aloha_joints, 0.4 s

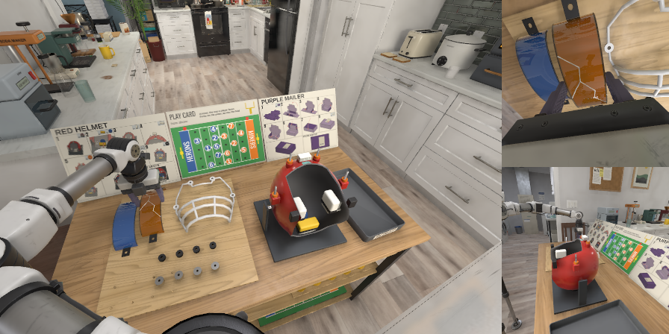R joints -50 93 100 85 87 81 -24, 810 85 114, 0 0 -100, -17 -98 0, 69. Torso joints 685. Base. Head -25 43. Camera 245 -35 702, 66 -31 -68, -43 -90 0
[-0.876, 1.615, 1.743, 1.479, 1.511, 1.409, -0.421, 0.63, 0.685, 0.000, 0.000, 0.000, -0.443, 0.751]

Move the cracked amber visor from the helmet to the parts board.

[-0.864, 1.560, 1.793, 1.460, 1.560, 1.353, -0.420, 0.54, 0.685, 0.000, 0.000, 0.000, -0.446, 0.750]
